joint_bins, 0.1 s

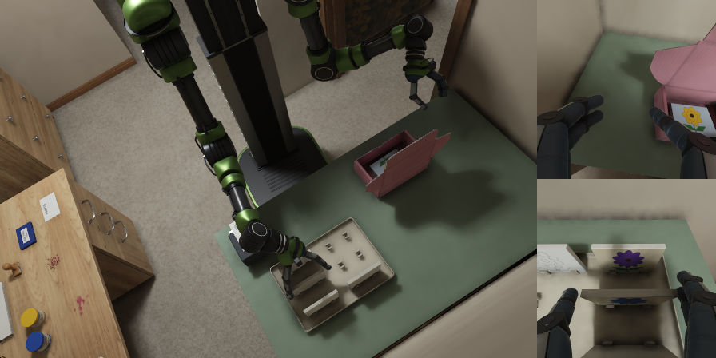R joints 3 26 73 48 -72 56, 770 -159 942, 70 7 -71, 16 -99 6, 126, tips 0 -75 146, 12 74 147, -12 74 147. L joints 60 1 119 67 -111 52, 446 491 1028, 76 12 -64, 16 -99 0, 60, tips 0 39 145, 12 -38 146, -12 -38 146. Torso joints 666. Base. Camera 1052 -160 2189, -47 3 -88, 41 89 -19

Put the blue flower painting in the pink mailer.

128 128 128 128 128 128 255 128 128 128 128 128 128 128 128 128 128 128 128 128 128 128 121 128 128 128 128 128 128 128 128 128 128 128 128 128
